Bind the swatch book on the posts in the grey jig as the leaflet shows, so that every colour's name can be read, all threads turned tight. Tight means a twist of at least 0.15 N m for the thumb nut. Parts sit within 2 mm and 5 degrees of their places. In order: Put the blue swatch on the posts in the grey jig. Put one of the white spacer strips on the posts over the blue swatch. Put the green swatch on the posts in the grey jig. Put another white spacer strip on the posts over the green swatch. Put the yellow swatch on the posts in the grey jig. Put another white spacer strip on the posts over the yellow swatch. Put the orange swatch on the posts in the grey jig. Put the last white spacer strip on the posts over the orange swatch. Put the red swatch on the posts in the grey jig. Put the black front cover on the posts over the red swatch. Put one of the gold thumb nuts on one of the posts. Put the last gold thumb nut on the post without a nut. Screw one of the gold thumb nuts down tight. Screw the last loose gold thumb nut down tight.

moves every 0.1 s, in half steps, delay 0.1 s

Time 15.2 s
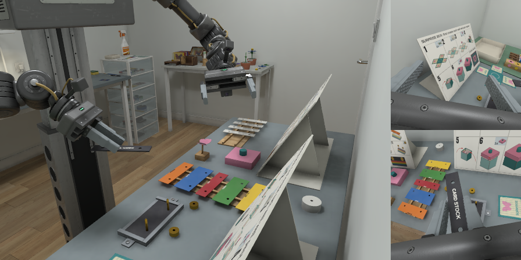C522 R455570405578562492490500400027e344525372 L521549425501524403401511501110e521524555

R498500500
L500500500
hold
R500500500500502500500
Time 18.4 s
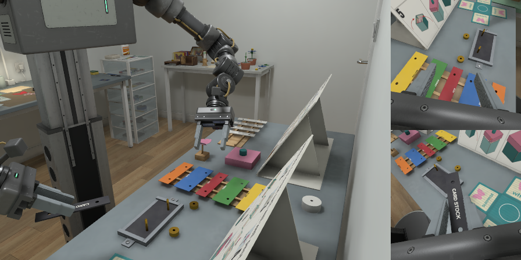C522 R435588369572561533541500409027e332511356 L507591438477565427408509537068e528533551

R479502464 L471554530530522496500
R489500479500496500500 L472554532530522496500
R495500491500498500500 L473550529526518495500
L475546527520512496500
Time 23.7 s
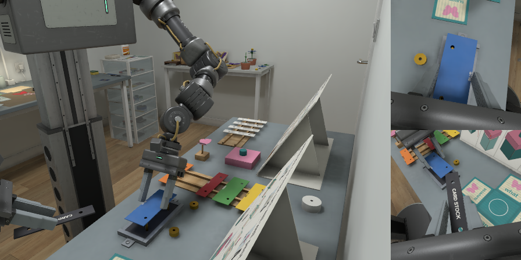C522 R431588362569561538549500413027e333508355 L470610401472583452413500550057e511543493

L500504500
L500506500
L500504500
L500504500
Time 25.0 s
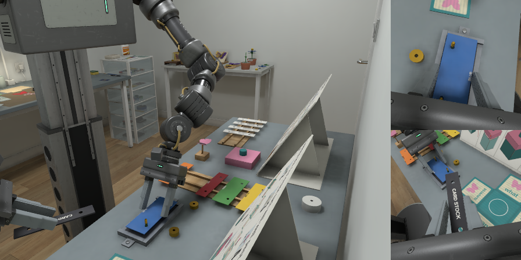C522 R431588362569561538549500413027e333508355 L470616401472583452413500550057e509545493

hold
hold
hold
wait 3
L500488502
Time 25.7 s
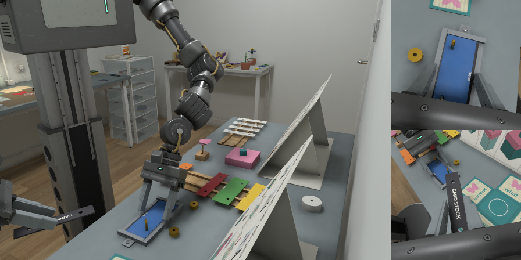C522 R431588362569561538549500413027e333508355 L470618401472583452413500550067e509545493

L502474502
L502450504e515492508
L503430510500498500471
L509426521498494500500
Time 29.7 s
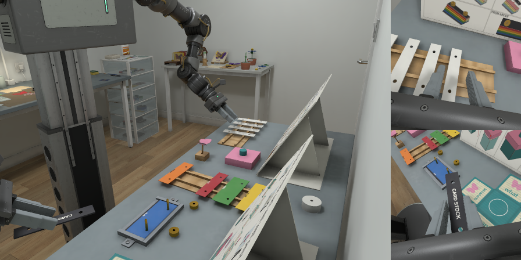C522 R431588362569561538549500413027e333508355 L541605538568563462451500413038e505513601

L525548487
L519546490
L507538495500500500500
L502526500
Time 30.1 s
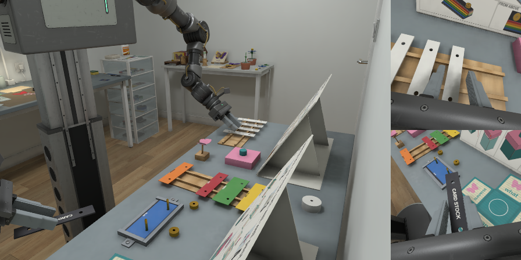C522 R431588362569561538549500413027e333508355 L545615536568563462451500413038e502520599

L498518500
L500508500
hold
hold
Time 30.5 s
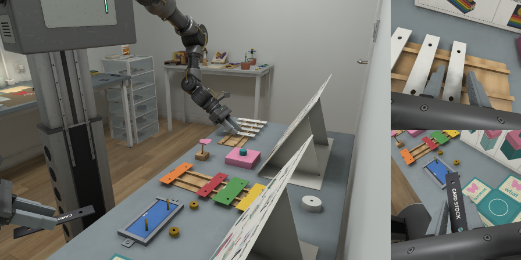C522 R431588362569561538549500413027e333508355 L544617536568563462451500413038e501522598

L500500500500500500483
hold
hold
hold
hold
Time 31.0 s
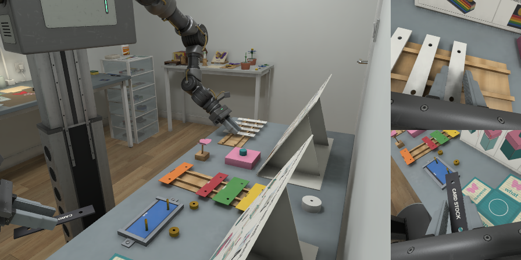C522 R431588362569561538549500413027e333508355 L544617536568563462451500413027e501522598

hold
L500486500
L500472498
L497448494
L495430489500504500500
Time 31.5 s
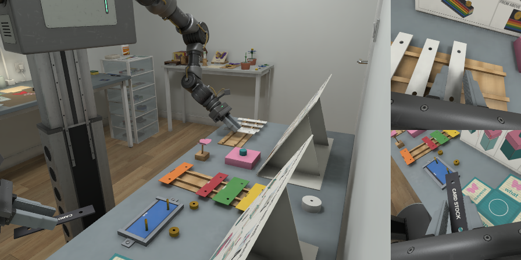C522 R431588362569561538549500413027e333508355 L544613536568563462451500413027e503520599

L489426473500510500500
L478434454500516500500
L467452428500524498500
L456472405498532498500
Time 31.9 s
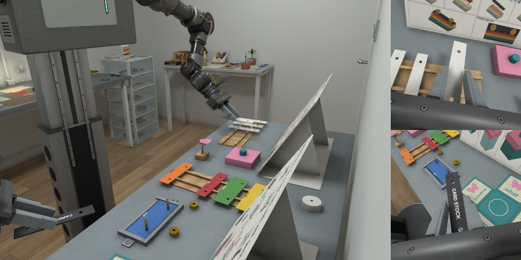C522 R431588362569561538549500413027e333508355 L541598528564563456444500417027e508510600

L451488395498536500500
L448498392500538500500
L449502394500536500500e507538473
L448502392500536502500
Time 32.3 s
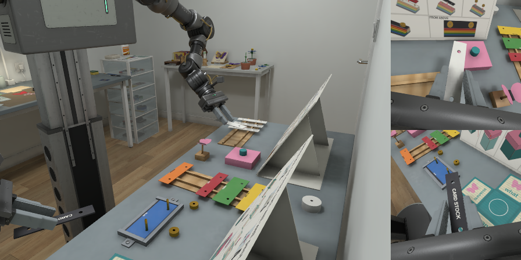C522 R431588362569561538549500413027e333508355 L530596506552562441425501434027e508515598

L446502392500536502500
L447504394500536502500
L447502396498536500500
L447502396498538500500
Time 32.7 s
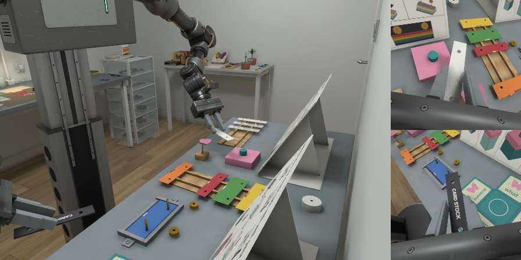C522 R431588362569561538549500413027e333508355 L518596483534563430410500456027e510525590

L447504396500538502500
L447504396502536502500
L449502395500536502500
L447502396500536502500
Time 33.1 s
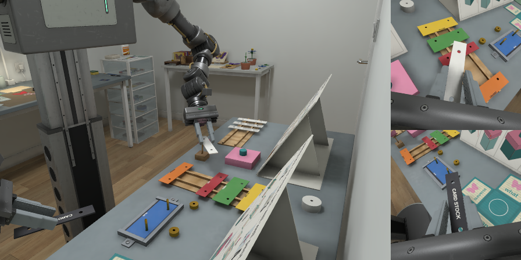C522 R431588362569561538549500413027e333508355 L507596461515562423402500481027e512535577

L447504398500536500500
L447504398500536500500
L447502400502536502500
L447500398502536502500
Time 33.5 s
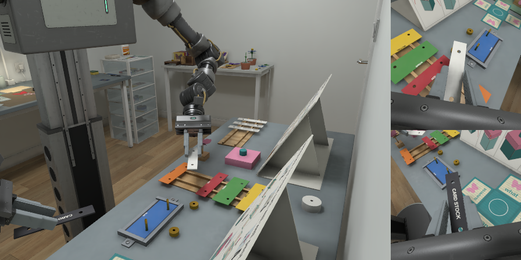C522 R431588362569561538549500413027e333508355 L493597437491562422401500511027e517544552

L447502400500536500500
L447502400500536500500
L448504402500536500500
L450508403500534500500
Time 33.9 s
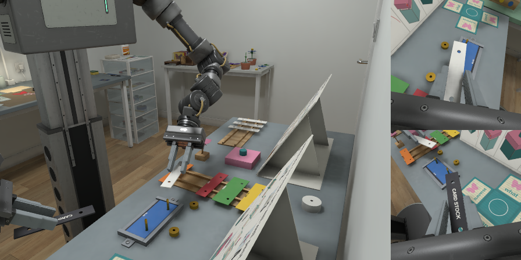C522 R431588362569561538549500413027e333508355 L483598418474562426406500534027e518546533

L455518417502526500500
L466526434502516500500
L479536460500508500500
L490542481
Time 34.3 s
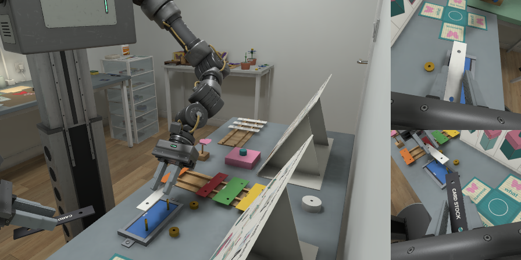C522 R431588362569561538549500413027e333508355 L474602401461563432413500549027e515546510

L498534496
L500522498500500500500
L502510500
hold
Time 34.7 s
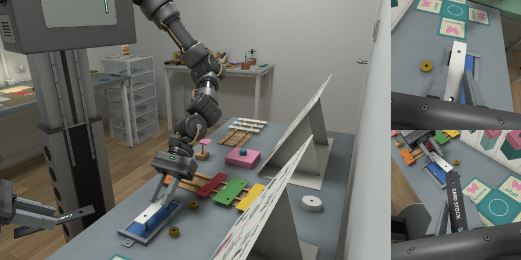C522 R431588362569561538549500413027e333508355 L474609400461563433414500550027e512548506

hold
hold
hold
L500502500
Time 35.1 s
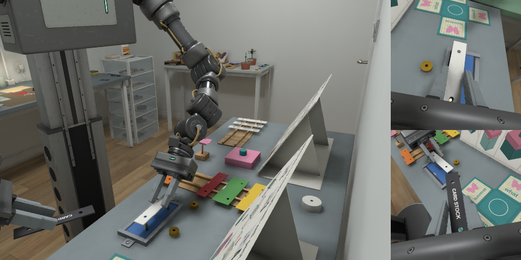C522 R431588362569561538549500413027e333508355 L474609400461563433413500550027e512548506

L500504500
L500506500
hold
L498504500
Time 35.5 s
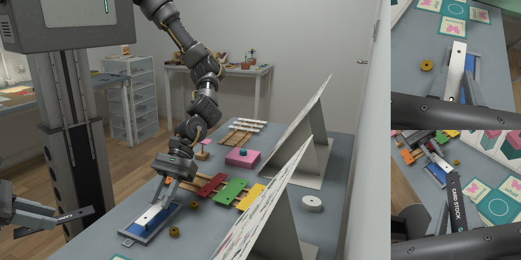C522 R431588362569561538549500413027e333508355 L474610400461563433413500550027e512548506

L498504500
L500506502
L500506502
hold
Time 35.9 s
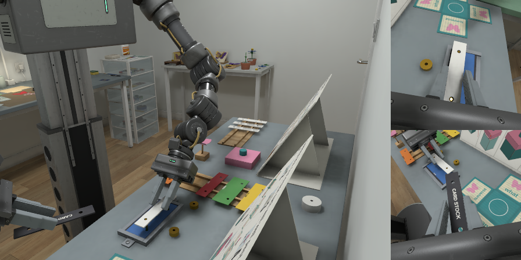C522 R431588362569561538549500413027e333508355 L474611400461563433413500550027e511549506

hold
L500500500
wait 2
L500508500
L500516500
L500522500
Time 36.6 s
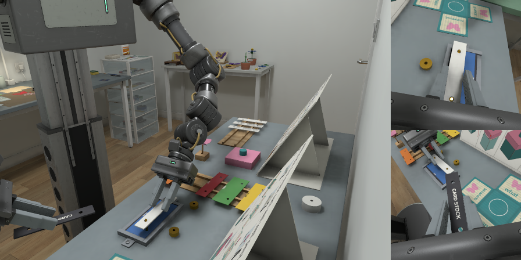C522 R431588362569561538549500413027e333508355 L474612400461563433414500550027e511549506

L500522500
L500518502
L500512502500500500510
L500506500
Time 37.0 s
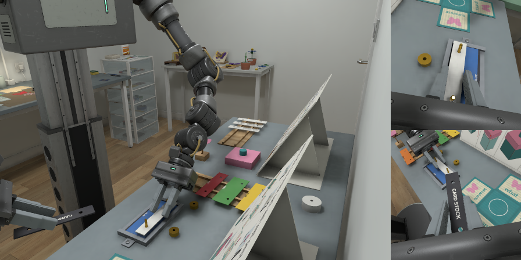C522 R431588362569561538549500413027e333508355 L474616400461563433413500550027e509550505

hold
hold
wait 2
L500498500
L500488502
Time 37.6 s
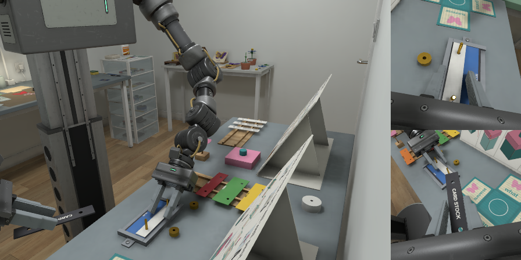C522 R431588362569561538549500413027e333508355 L473617400461563433414500550037e509550504

L502474502
L506452503
L513436506500500498525
L528442517502502498500
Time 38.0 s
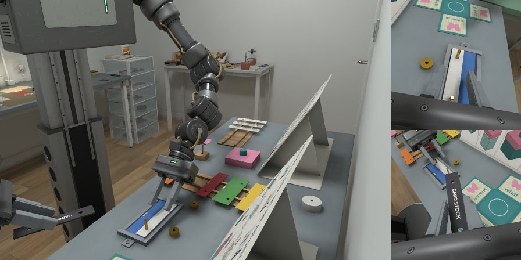C522 R431588362569561538549500413027e333508355 L474609400461563433413500550037e511548506

L548456528506502497500
L570474544509504495500
L587486554511504493500
L594498559511504495500
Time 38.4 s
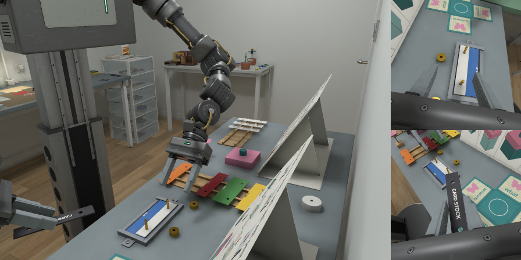C522 R431588362569561538549500413027e333508355 L486601407462567437414501552062e521542511

L596502561513504494500
L596504559513506492500
L594506557511506493500
L589510555511504493500
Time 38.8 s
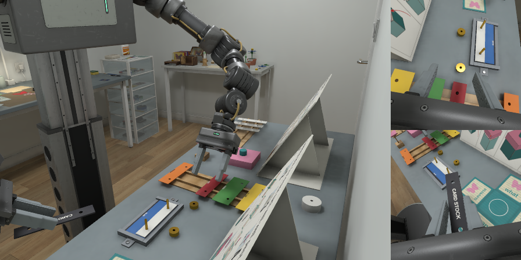C522 R431588362569561538549500413027e333508355 L507602420464575444416500555062e531533517

L583512552511502495500
L563518539507502495500
L544526527
L524526515502502498500
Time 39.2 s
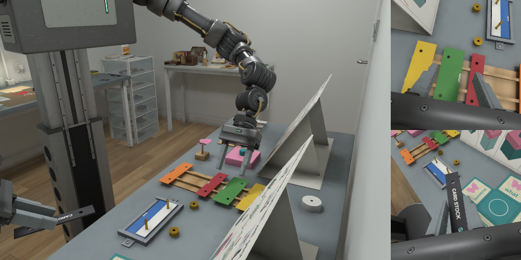C522 R431588362569561538549500413027e333508355 L523605429466579449417500556062e535526521

L509522507
hold
L500504500
hold
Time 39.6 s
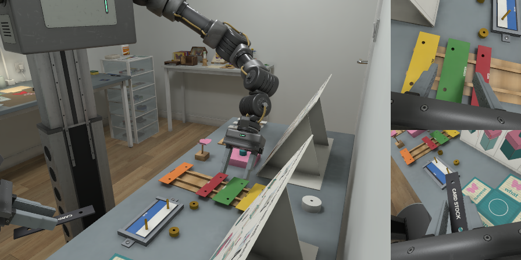C522 R431588362569561538549500413027e333508355 L525609431466580450418500557062e535527520

hold
L498504496
L493512491
L491522489502498500500
L490530487
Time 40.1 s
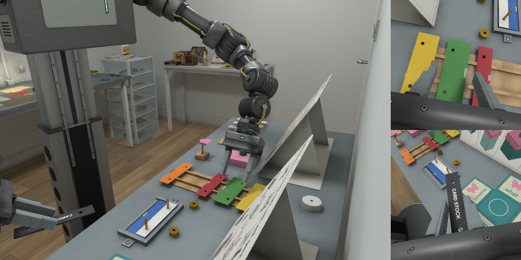C522 R431588362569561538549500413027e333508355 L524611430466580450418500557062e534528519

L493528491
L498524498
L500516502
L500512502
